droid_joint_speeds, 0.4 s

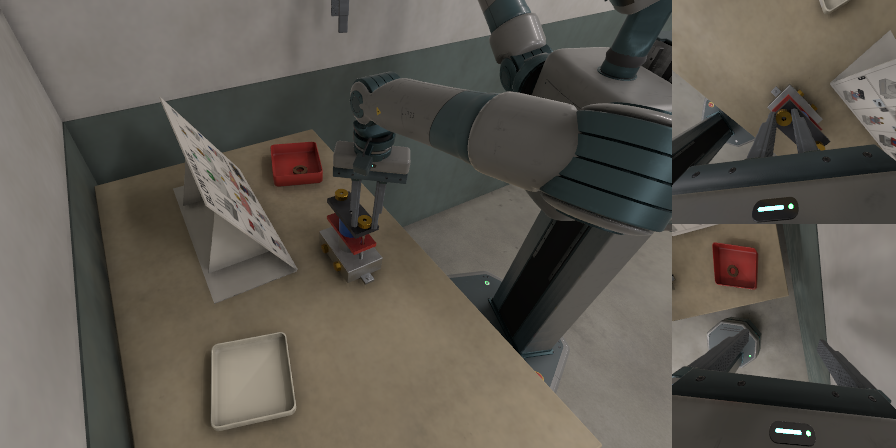R joints -18 131 26 87 128 -94 14, 522 -501 346, 0 0 -100, 0 -100 0, 128. L joints 123 27 -115 107 115 -74 144, 557 109 159, 0 0 -100, 96 -27 0, 28. Torso joints 630. Base. Camera 705 638 694, -12 -70 -71, -99 15 2

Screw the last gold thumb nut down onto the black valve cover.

[0.00, 0.00, 0.00, -0.01, 0.00, -0.01, 0.00, 0.00, -0.14, 0.05, 0.20, -0.01, -0.10, -0.16, -1.32, 0.84, -0.003, 0.000, 0.000, 0.000]
